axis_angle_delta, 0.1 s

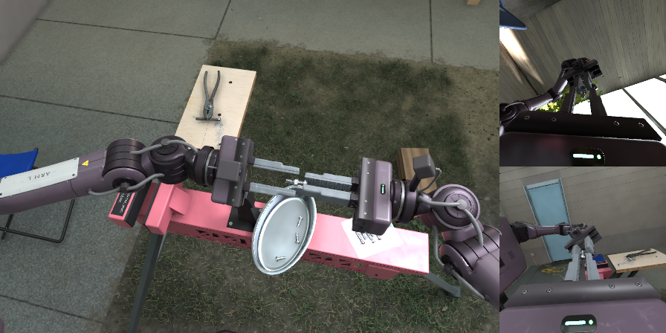R 450 -142 369, 0 100 0, 100 0 -8, 12. L 449 -108 370, -1 -100 0, 89 0 45, 25. Camera 191 -131 878, 47 16 -87, 22 -97 -6

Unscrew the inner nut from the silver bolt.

right position: 0.0 0.0 0.0; rotation: 0.00 1.00 0.00 28.2; gripper: 0.0
left position: 0.0 0.0 -0.1; rotation: 0.00 -1.00 0.00 28.1
